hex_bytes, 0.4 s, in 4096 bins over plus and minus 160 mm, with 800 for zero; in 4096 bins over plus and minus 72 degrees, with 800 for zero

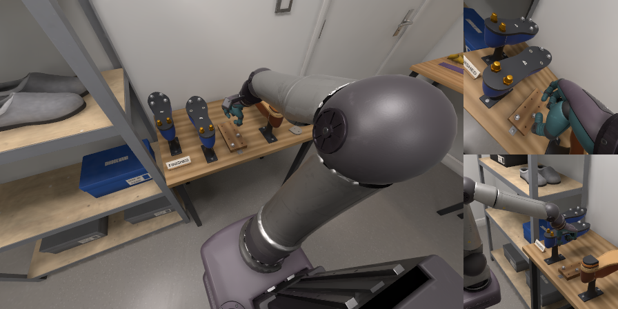R 3 457 518, 0 100 0, -60 0 80, 15, tips 17 26 106, 17 68 108, 6 43 74, -10 40 66, -22 39 59. Base. Camera 626, 0 79 61, 100 0 0

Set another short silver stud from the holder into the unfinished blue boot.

7F2802BD2800801704D6D800800800800800800800800800800800800800800800800800800
